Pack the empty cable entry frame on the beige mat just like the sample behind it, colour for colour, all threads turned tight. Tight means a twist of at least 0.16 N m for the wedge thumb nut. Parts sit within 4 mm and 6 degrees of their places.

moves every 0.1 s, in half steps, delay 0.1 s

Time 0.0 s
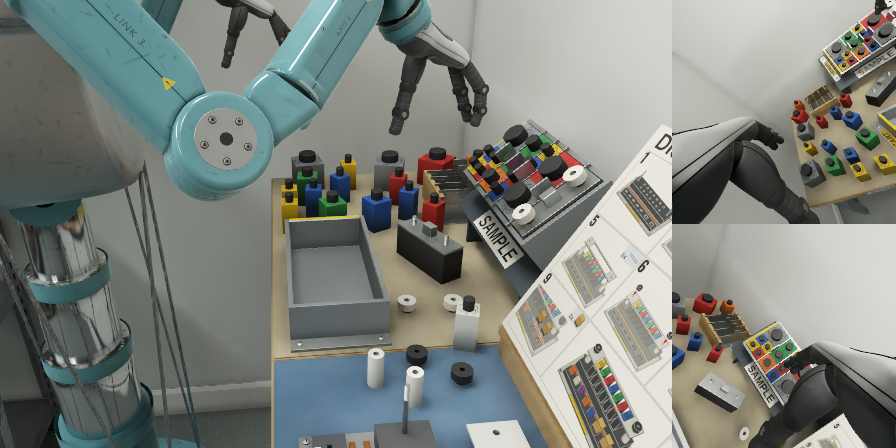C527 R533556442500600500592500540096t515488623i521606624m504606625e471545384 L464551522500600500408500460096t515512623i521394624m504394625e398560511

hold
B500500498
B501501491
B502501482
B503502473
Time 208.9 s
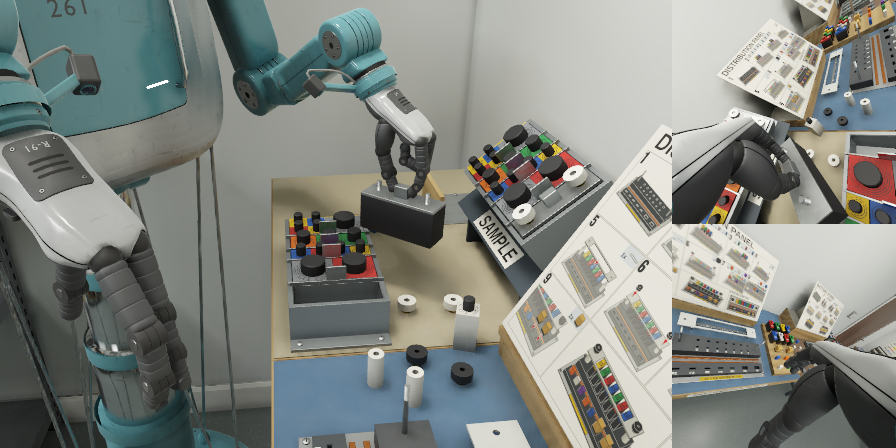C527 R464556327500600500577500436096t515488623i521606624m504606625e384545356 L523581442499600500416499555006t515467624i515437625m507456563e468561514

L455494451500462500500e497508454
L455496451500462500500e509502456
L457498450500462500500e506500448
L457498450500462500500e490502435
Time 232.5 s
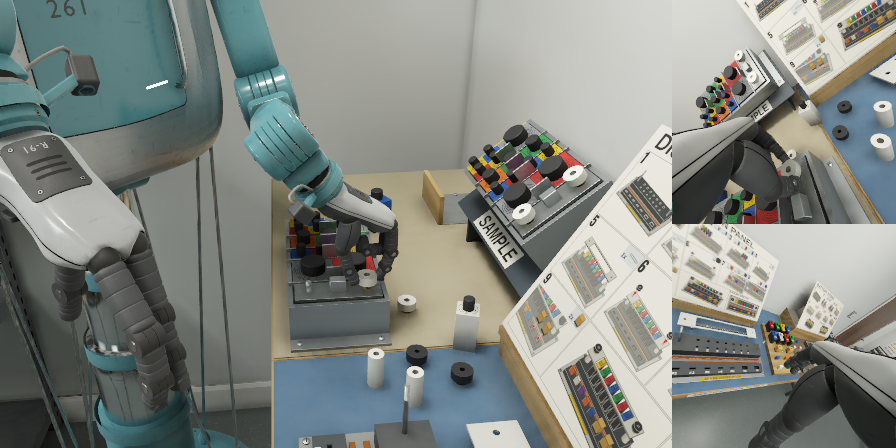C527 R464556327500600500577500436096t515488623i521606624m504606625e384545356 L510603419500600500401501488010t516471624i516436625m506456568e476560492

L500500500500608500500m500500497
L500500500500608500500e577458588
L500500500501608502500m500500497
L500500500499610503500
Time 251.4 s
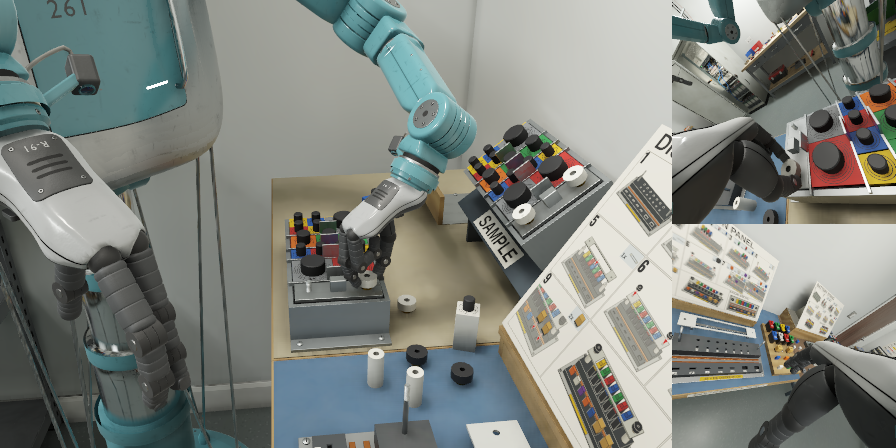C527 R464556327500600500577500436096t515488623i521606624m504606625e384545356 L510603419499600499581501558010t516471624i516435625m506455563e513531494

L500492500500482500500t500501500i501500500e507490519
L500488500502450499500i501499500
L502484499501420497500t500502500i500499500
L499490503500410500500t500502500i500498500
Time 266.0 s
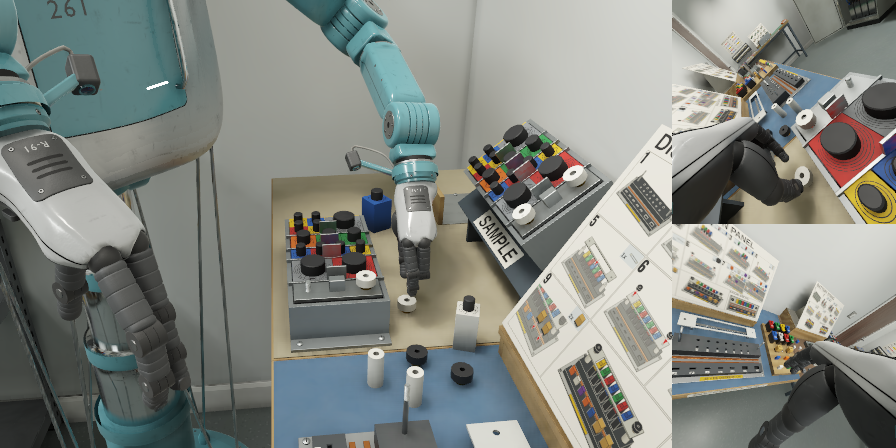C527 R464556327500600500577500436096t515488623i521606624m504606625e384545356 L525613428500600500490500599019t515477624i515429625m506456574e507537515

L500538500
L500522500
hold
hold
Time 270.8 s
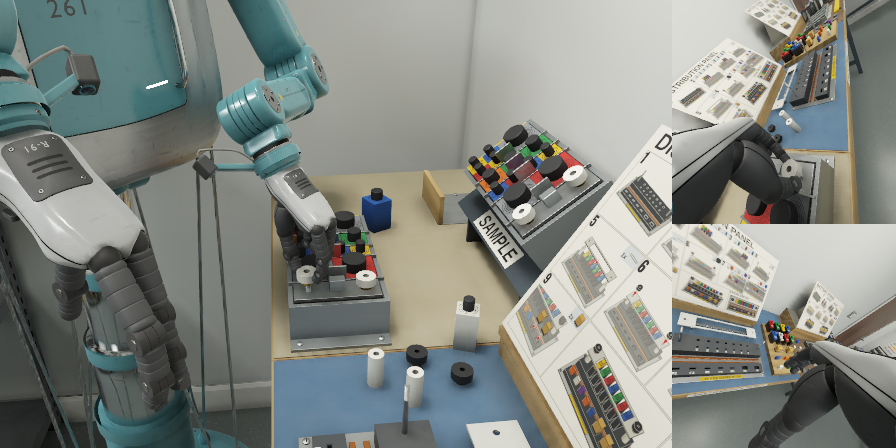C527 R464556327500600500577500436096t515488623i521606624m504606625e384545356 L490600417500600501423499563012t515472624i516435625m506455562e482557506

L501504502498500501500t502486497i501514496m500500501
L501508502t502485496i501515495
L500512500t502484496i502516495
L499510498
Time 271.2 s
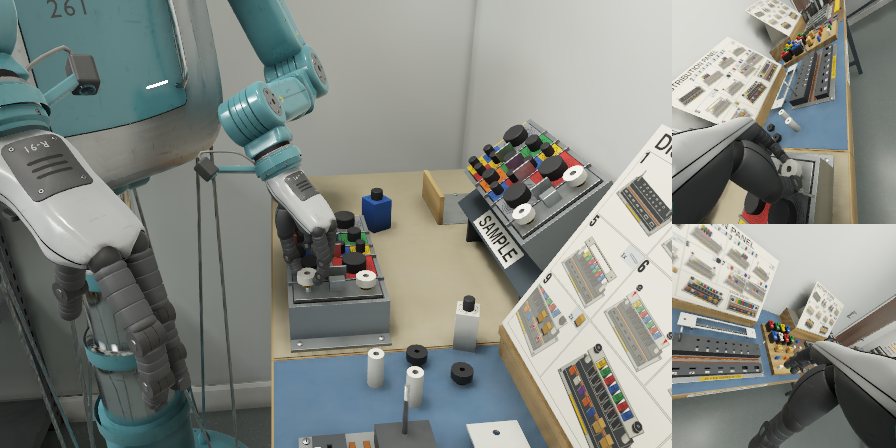C527 R464556327500600500577500436096t515488623i521606624m504606625e384545356 L490601418500600500423500563011t516471624i515436625m506455563e482557506

hold
L500502500500506500500
L500500500500542500500e543476522
L499500498500582500500
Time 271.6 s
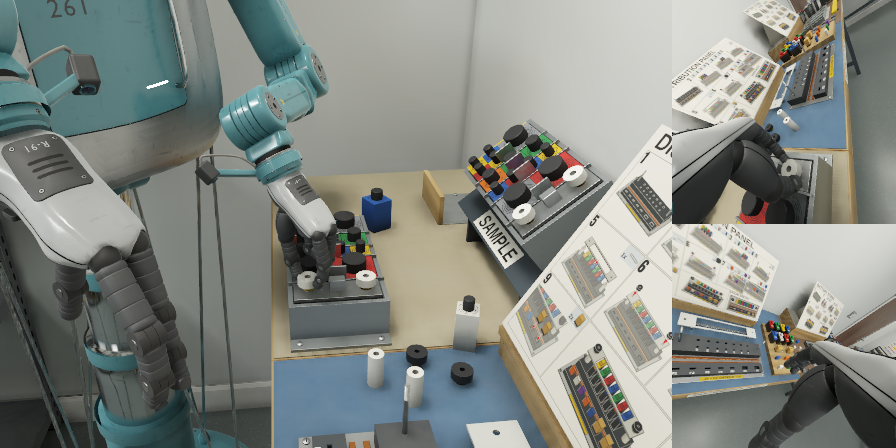C527 R464556327500600500577500436096t515488623i521606624m504606625e384545356 L490602418500600500426500567011t516471624i515436625m506455563e482557507

L499500498498602501500
L497500499499606503500
L497500499501604502500
L497502499501600502500
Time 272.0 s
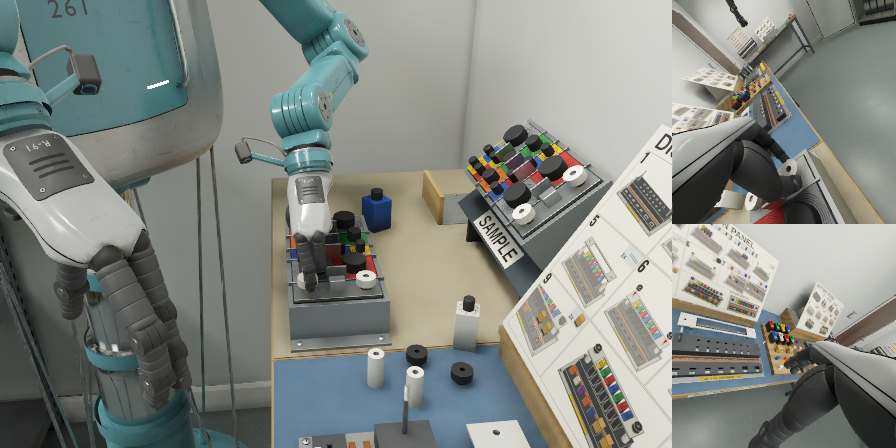C527 R464556327500600500577500436096t515488623i521606624m504606625e384545356 L490602417500600500489500599011t517471624i515436625m506455563e499545512

L498500501499596503500t500484496
L498500501499590503500e552440446
L498502501501590502500
L497500499501592502500
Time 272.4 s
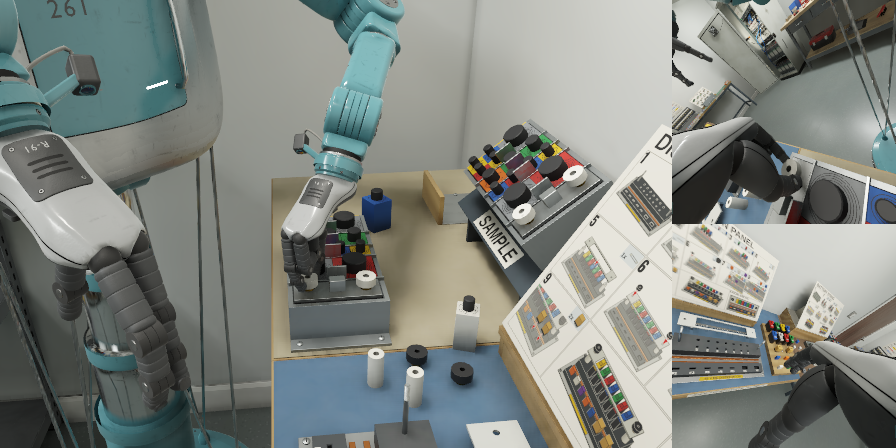C527 R464556327500600500577500436096t515488623i521606624m504606625e384545356 L490602417501600500560500580010t517471624i515435625m506455563e515529501

L497500499501598502500
L497500499501602502500t499485495i503517494
L496500501500606500500
L496500501500606500500
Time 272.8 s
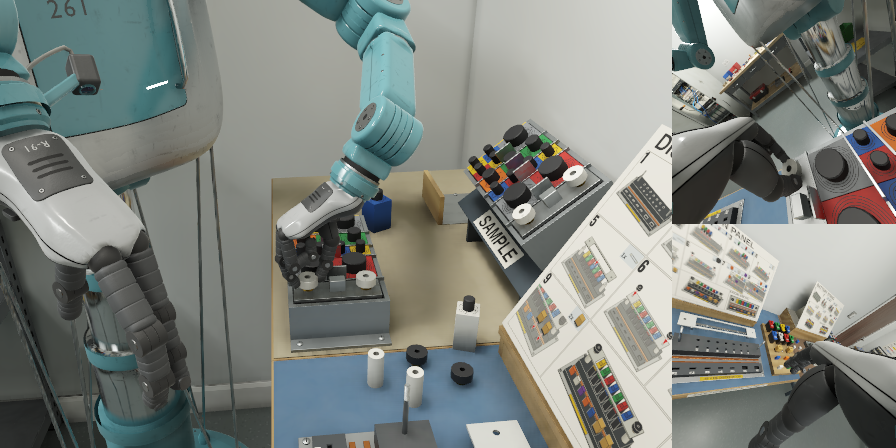C527 R464556327500600500577500436096t515488623i521606624m504606625e384545356 L490602417500600500596500529010t517471624i515435625m506455563e514529489

L498500501500606500500e474486399
L498500501500606500500
L500500500500590500500
L500500500500550500500
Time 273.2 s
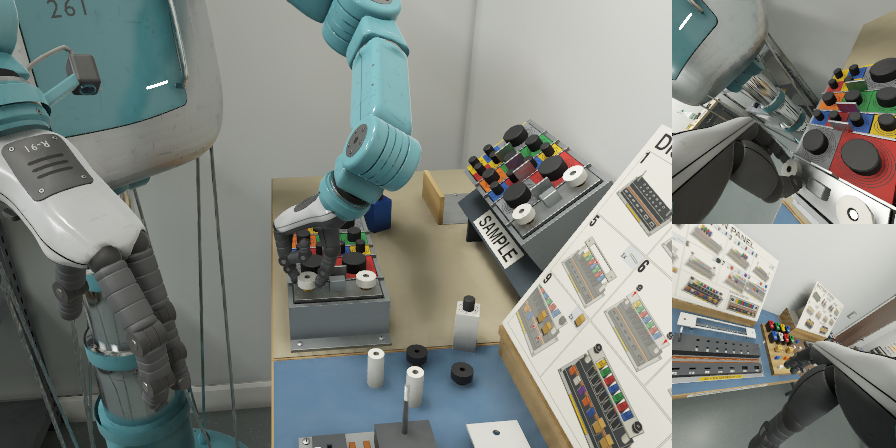C527 R464556327500600500577500436096t515488623i521606624m504606625e384545356 L490602417500600500586500449011t516472624i516436625m506455563e507526465

L500500500500516500500
hold
hold
L500496500502494499500t499490498i501510498
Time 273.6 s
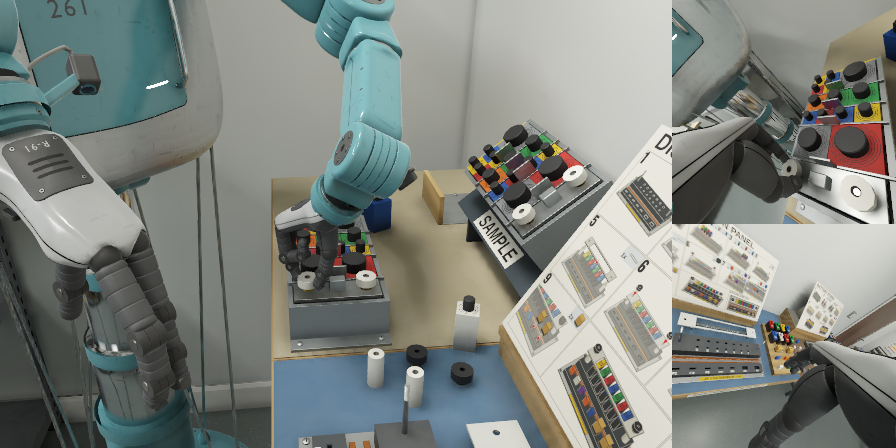C527 R464556327500600500577500436096t515488623i521606624m504606625e384545356 L490602417500600500582500443011t516471624i516436625m506455563e506526464

L502492499500480500500t500498500i500502500
L502486499499444498500t500501500i500499500
L500484500499410498500t500501500e539500579
L501488502500392500500t501501499i500499499e538502599
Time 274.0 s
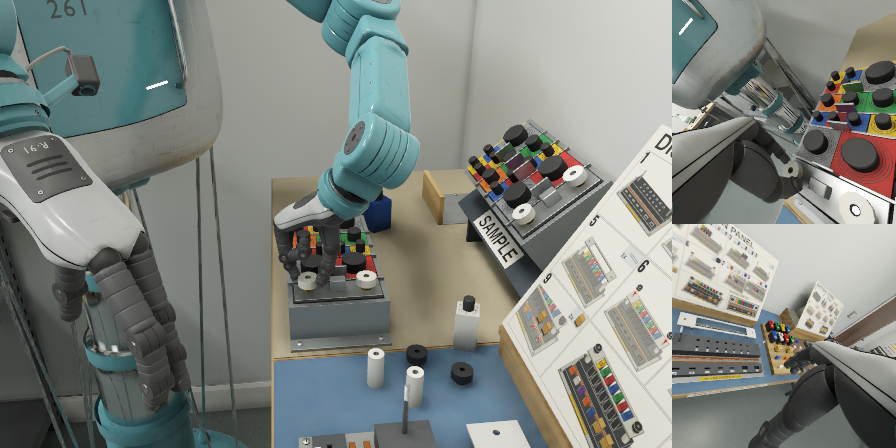C527 R464556327500600500577500436096t515488623i521606624m504606625e384545356 L490601417501600500595499468014t515473625i515434626m506455563e508527468

L501496502501388502500t501502500i500499500e529506604
L500500500500388500500t500502500i500498500m500501504
L500500500498388501500i500498500m500500506
L500500500498392501500i500498500m500500506
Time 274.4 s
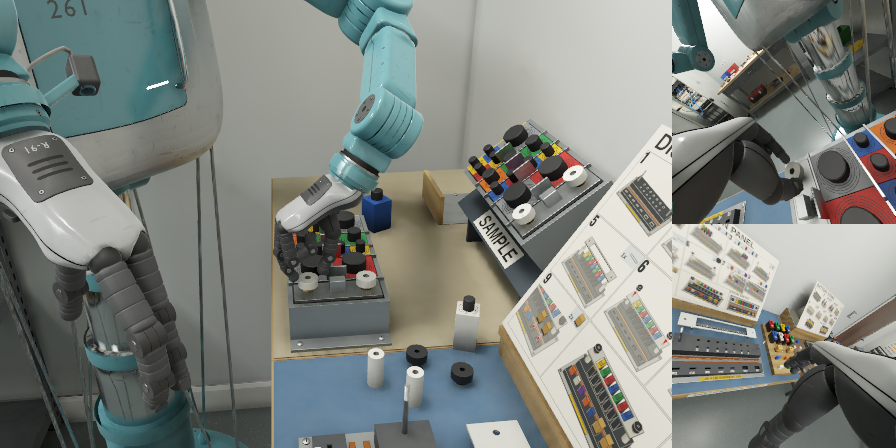C527 R464556327500600500577500436096t515488623i521606624m504606625e384545356 L490600417501600501584499555015t516475624i516432625m506456566e515527494

L498500501498398501500m500500502e488518580
L496500500498404501500m500500502e462548575
L498500501498406501500m500500502
L500502500500402500500e439566547
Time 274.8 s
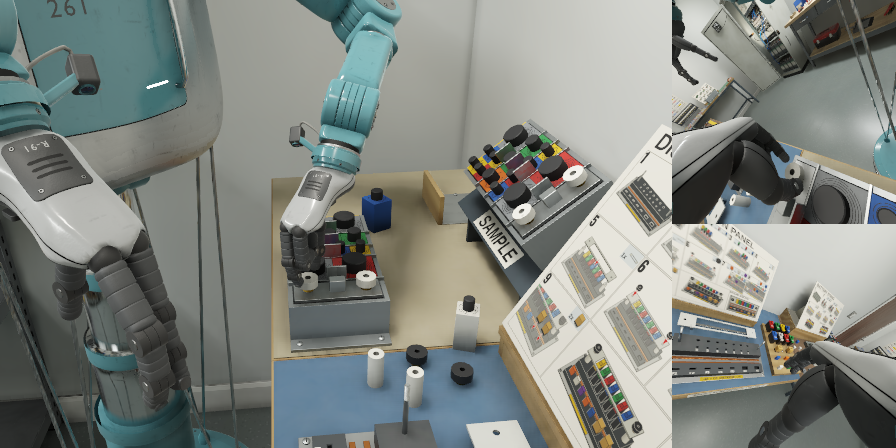C527 R464556327500600500577500436096t515488623i521606624m504606625e384545356 L490600417500600501528500596016t516475624i516431625m506456570e510535509

L500500500500396500500m500500502
L502500499499388498500m500500502
L502500499499386498500m500500502
L500500500499386498500m500500502
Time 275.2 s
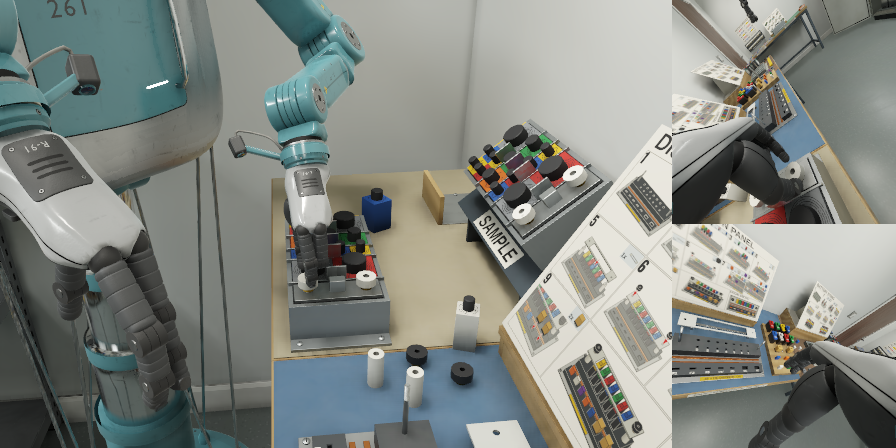C527 R464556327500600500577500436096t515488623i521606624m504606625e384545356 L490599417499600500462500593016t516475624i516431625m506456572e498546512

L500500500502386499500e398564441
L498502501502386499500
L498502501502386499500m500500501
L496502501504386499500e413520401
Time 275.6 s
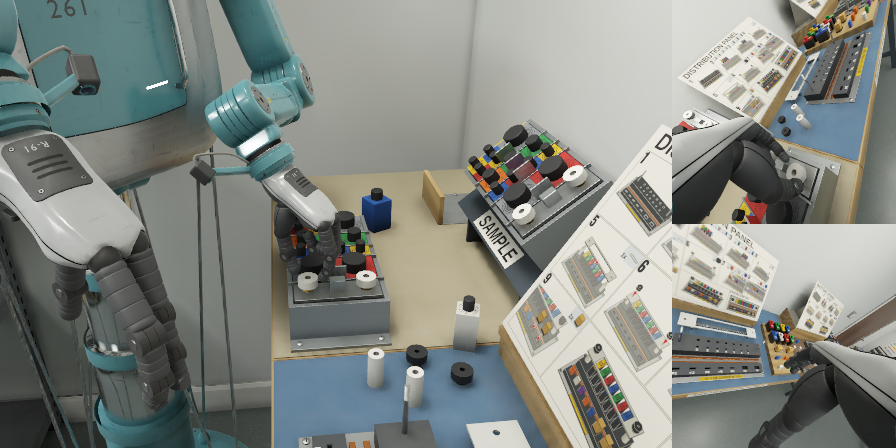C527 R464556327500600500577500436096t515488623i521606624m504606625e384545356 L490599417499600498407500536016t516475624i516431625m507456573e477560502

L496502500504386500500
L496504500502398499500e453492405
L494514500502426499500e480490433
L497518499502456499500
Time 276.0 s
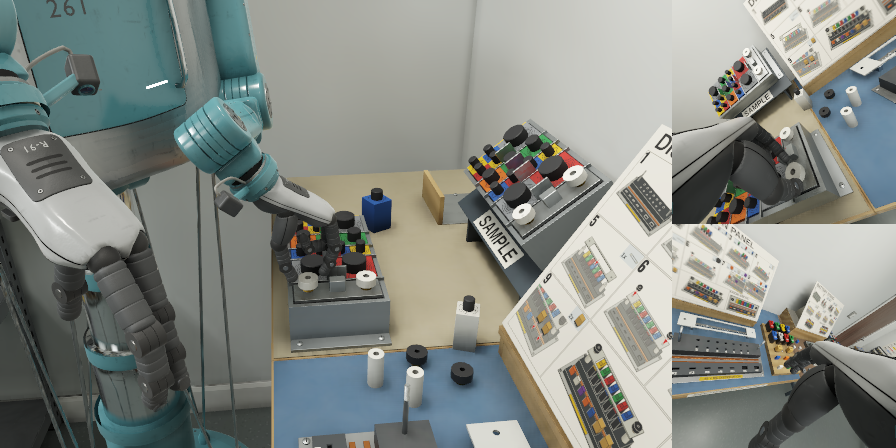C527 R464556327500600500577500436096t515488623i521606624m504606625e384545356 L490600417500600499408500461016t516475624i516431625m507456574e461562482

L497514499503480501500
L498504501
hold
hold
Lt500496500i500503500
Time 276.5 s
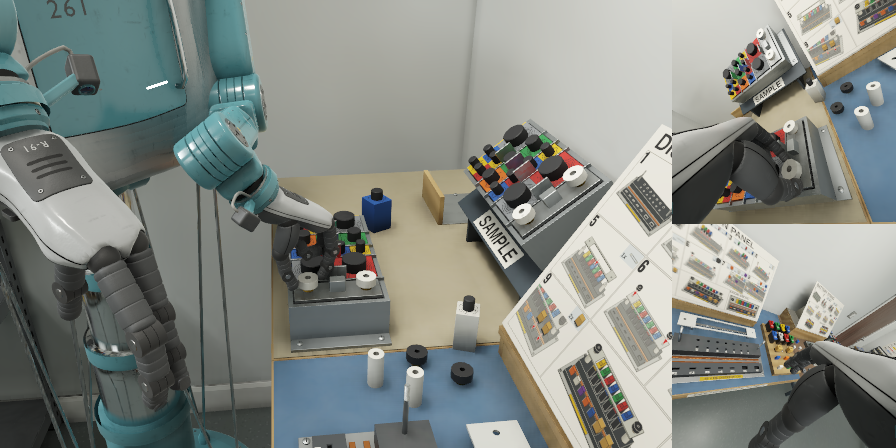C527 R464556327500600500577500436096t515488623i521606624m504606625e384545356 L490602418500600500414500449016t516475624i516431625m507456574e460560477

Li500504500
Lt500495500
Lt500499500i500501500
Lt500493498i501507498m500500499
Lt501486496i502513496m500500497
L502500499500516500500t501483495i502516495e517502515
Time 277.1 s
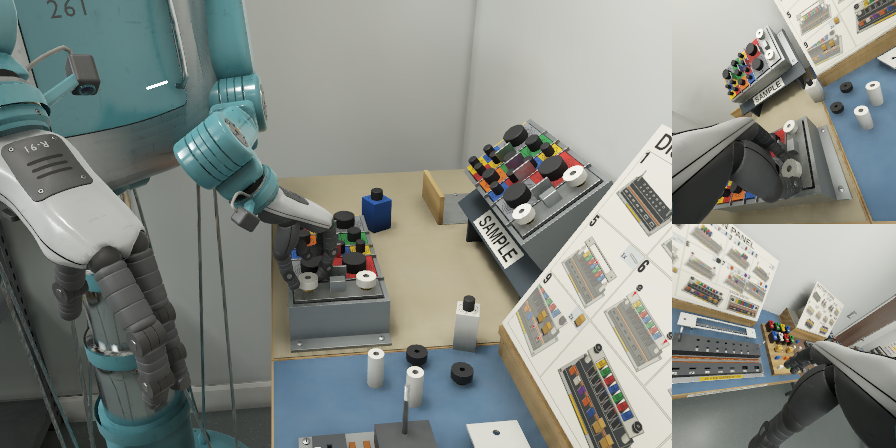C527 R464556327500600500577500436096t515488623i521606624m504606625e384545356 L490602418500600500414500449012t516472624i516434625m507456574e460560477

L502500499500556500500m500500497
L502500499498590501500m500500497e559504580
L500500500498604501500m500500497
L500500500500606500500m500500497
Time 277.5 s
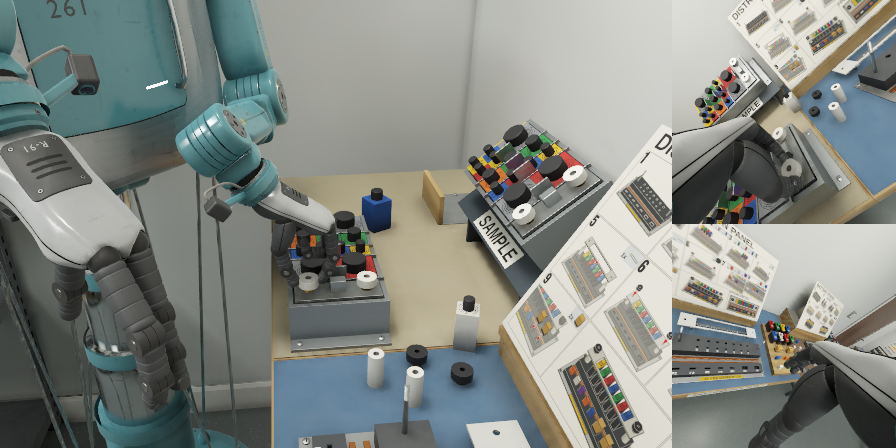C527 R464556327500600500577500436096t515488623i521606624m504606625e384545356 L490602417500600500400500502011t516471624i515434625m507456569e471561491

L499500498500606500500e584474584
L499500498501604502500m500500497
L500500500499604503500
L500500500499606503500t500486496i502514496m500500497e591438553
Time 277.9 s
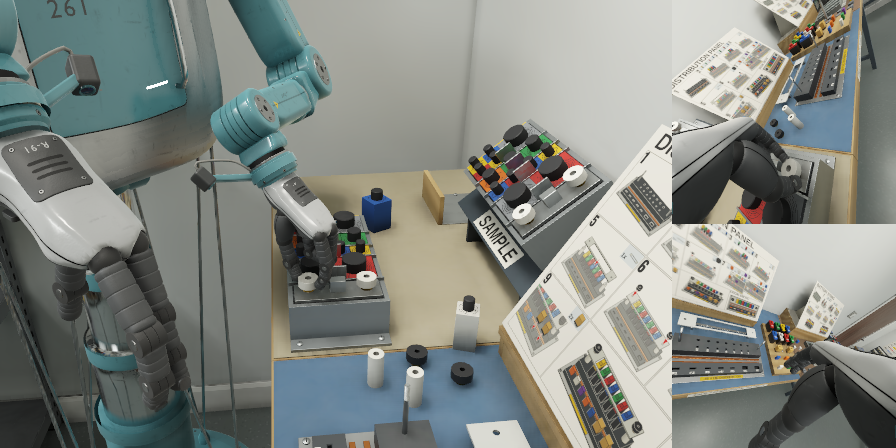C527 R464556327500600500577500436096t515488623i521606624m504606625e384545356 L490602417500600501423500563011t516471624i515434625m507456566e484556503

L498500501499606503500i502515496m500500497
L497500499501606502500t500485496
L497502499501606502500m500499498
L498502501499602503500t500489497i502512497
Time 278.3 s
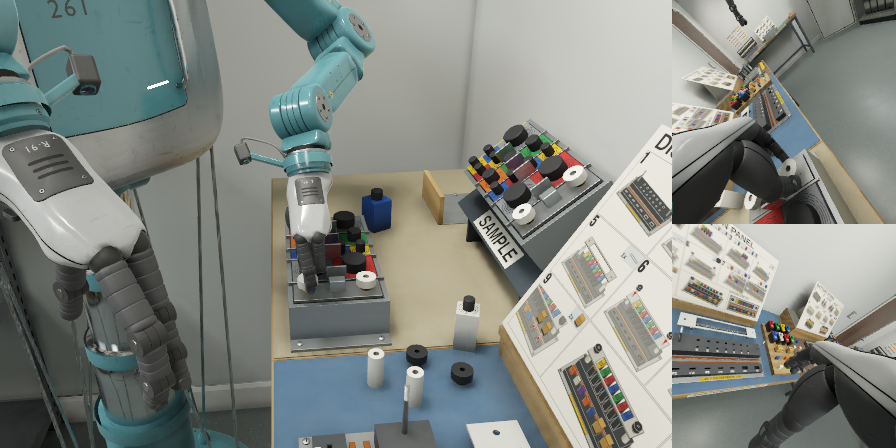C527 R464556327500600500577500436096t515488623i521606624m504606625e384545356 L490602417501600501499499600011t515471624i515434625m507456563e506539510

L498500501499592503500t500495499i501507499
L500500500501584502500
L500500500503582501500
L500500500501586502500t500493498i502509497
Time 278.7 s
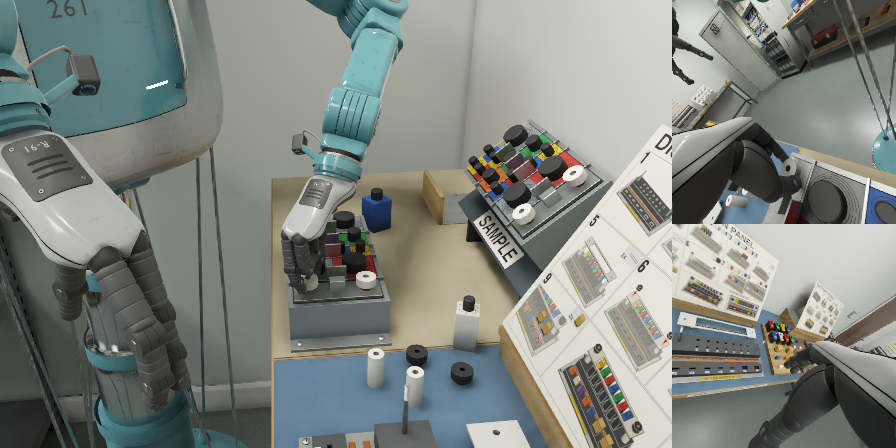C527 R464556327500600500577500436096t515488623i521606624m504606625e384545356 L490602417501600501558499581012t516471624i515433625m507455562e516527500

L498500501499592503500t499491498i502511497
L498500501499598503500t499489497i502512496
L497500499500604500500t499490497i502511497
L497500499500608500500t499495499i501507499
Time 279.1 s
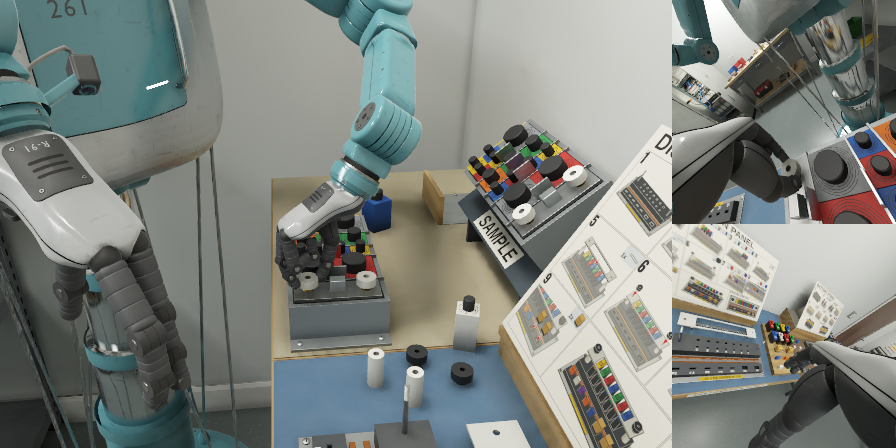C527 R464556327500600500577500436096t515488623i521606624m504606625e384545356 L490602417500600500594500535011t516471624i515434625m507455562e515527490

L497500499500592500500t499494498e478490410
L498500501500552500500t499491498i501509498
L500500500t500489497i502510497
hold
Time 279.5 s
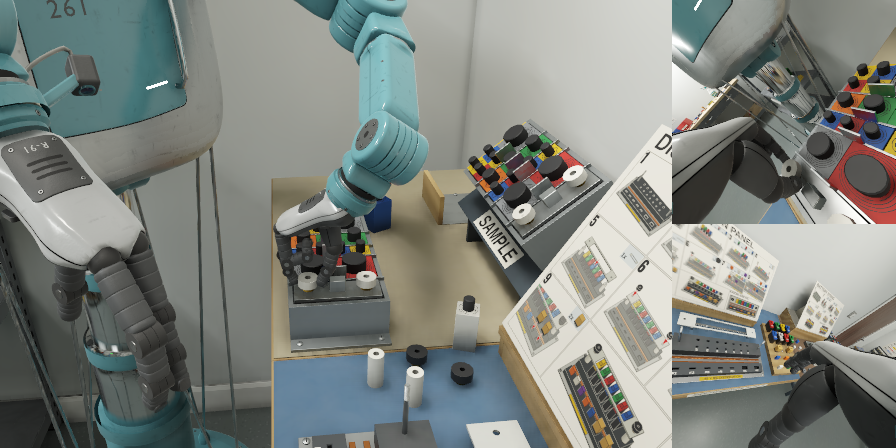C527 R464556327500600500577500436096t515488623i521606624m504606625e384545356 L490602417499600500599501483012t516472624i515435625m507455562e511526474

Lt499493498i501506498
L500498500500496500500t499496499i500503499
L500494500500490500500t500499500i500501500
L500490500500472500500t500501500i500500501
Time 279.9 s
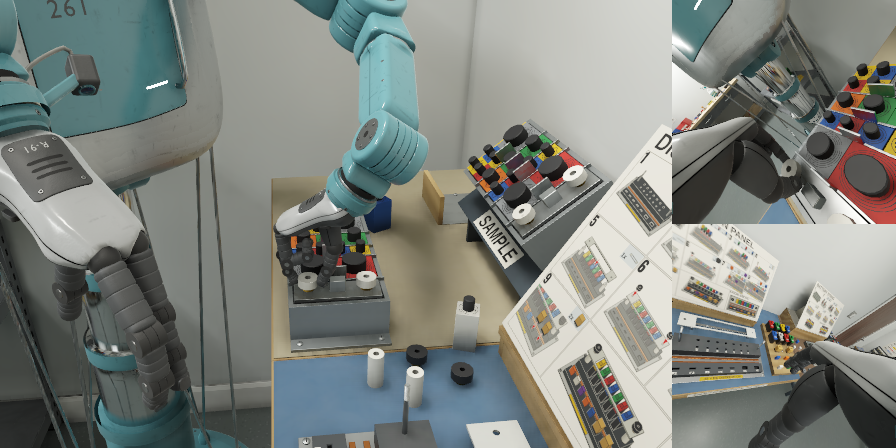C527 R464556327500600500577500436096t515488623i521606624m504606625e384545356 L490602417500600500599500485013t515472624i515434625m507455562e511526473

L500486500500436500500t500501500i500499500
L500486500500404500500t500502500i500499500
L501492502500390500500e522494601
L501498502500390500500m500501503e517490590
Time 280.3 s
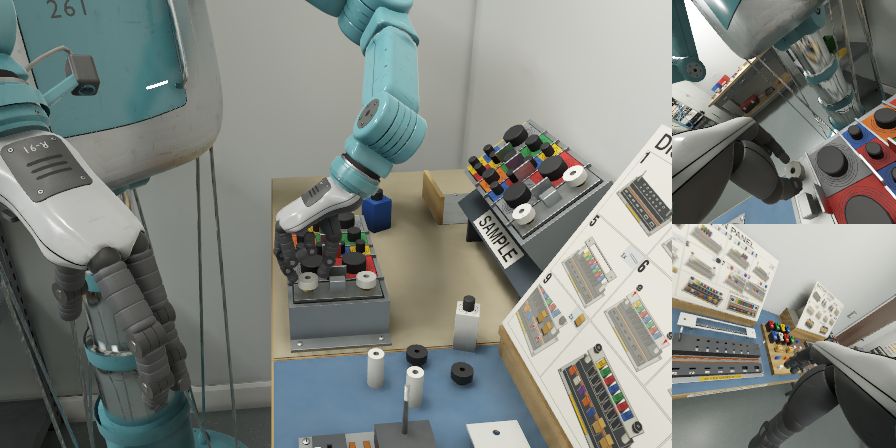C527 R464556327500600500577500436096t515488623i521606624m504606625e384545356 L490600417500600501590499545015t515474624i515432625m507455562e516526490

L498500501500400500500t500501500i500499500m500502507
L496500500498408501500t500501500i500499500m500502508e486522570
L496500500498410501500i500499500m500501507e459556572
L499500503500408500500m500500502
